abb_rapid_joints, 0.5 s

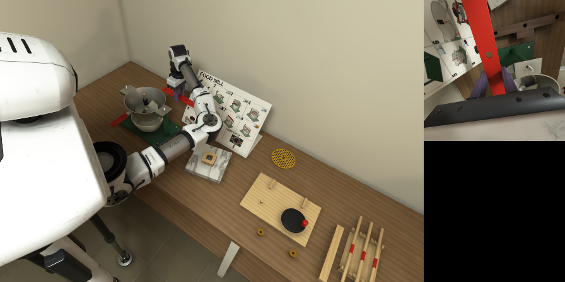R joints -5 89 -78 82 87 -102 -28, 652 414 1010, 0 0 -100, -91 -42 0, 31. Torso joints 678. Base. Camera 267 -420 1786, 38 52 -77, 86 -51 8
MoveAbsJ [-4.8,89.0,-77.6,82.2,87.4,-102.2,-28.5], vmax, fine, tool0;
g_MoveTo 31.3;
Set_torso [677.6];
Set_base [0.0,0.0,0.0];

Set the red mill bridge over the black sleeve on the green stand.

MoveAbsJ [-20.9,91.7,-78.1,72.1,88.0,-101.8,-22.2], vmax, fine, tool0;
g_MoveTo 0.0;
Set_torso [680.1];
Set_base [0.0,-0.1,0.0];
